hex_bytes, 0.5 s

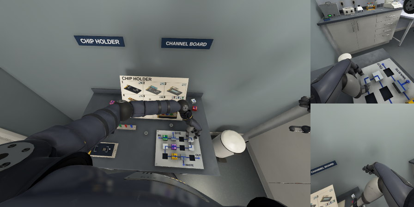R 452 287 166, -59 47 65, 64 -22 74, 96, tips 15 -12 123, 21 106 124, 4 106 125, -13 107 122, -28 104 102. L 221 653 211, -14 88 -46, -99 -12 8, 14, tips 17 -26 124, 16 -65 126, 7 -45 63, -10 -43 56, -22 -42 51. Base. Head 12 54. Camera 699, 0 81 58, 100 0 0

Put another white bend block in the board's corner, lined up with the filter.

8008008008008008000008008008008008008008008008008008008008008008007BC7F283A80D7F27A6FE7800800800800800800800800800800800800800800800800800800800800
